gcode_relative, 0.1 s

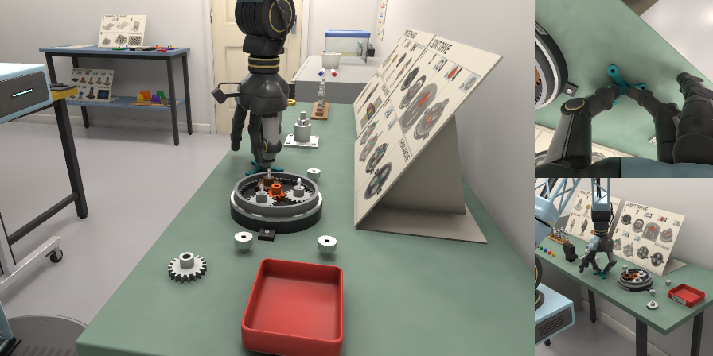R 609 218 31, -2 4 -100, -43 90 4, 8, tips 0 -17 175, 30 95 176, 0 14 177, -30 94 176. Camera 681 -533 313, -7 91 -40, 100 8 1

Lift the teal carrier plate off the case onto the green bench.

G91 G1 X0.0 Y0.0 Z0.0 A0.0 B0.0 C0.0 S0.0
M100 (thumb) 0.0 -5.0 2.0
M100 (middle) 0.0 7.6 3.0
